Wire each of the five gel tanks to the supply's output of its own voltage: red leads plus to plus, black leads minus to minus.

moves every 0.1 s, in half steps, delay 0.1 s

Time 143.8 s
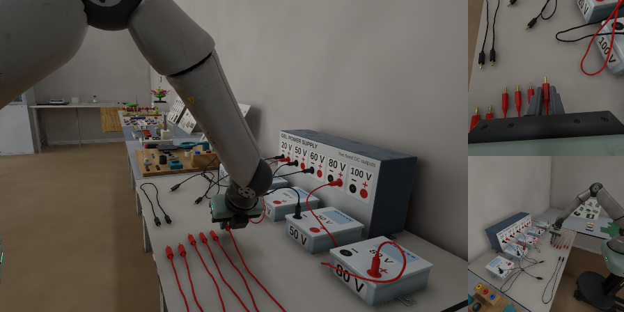C515 R498584411481576563596502527012e462472335

R531434523505530511500
R534434525505534511500
R534432525507534512500
R534432525507534512500e477474499
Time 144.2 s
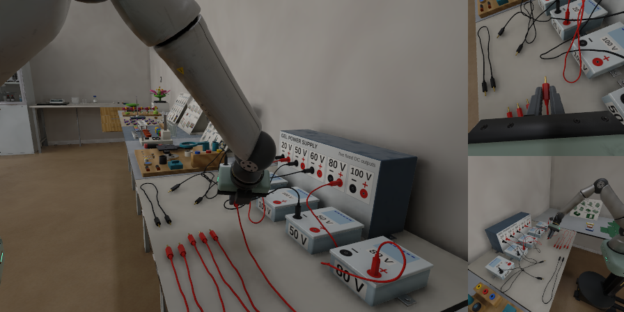C515 R505569416491572569599510503012e456465336

R532434524507534512500
R532436524507534512500
R538442525504534512500
R544450527504534512500
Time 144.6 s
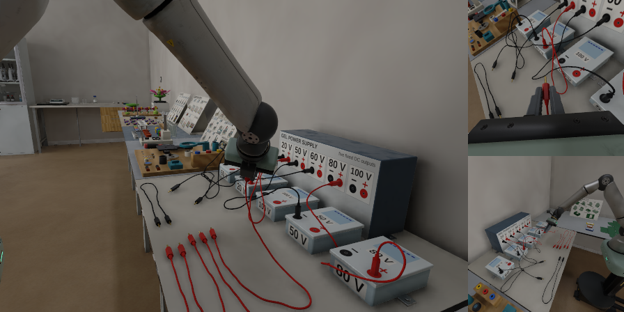C515 R512555422503568573596519478012e451460338

R550466533507534512500
R558478536507536512500
R564488540505536511500
R564496540505534511500
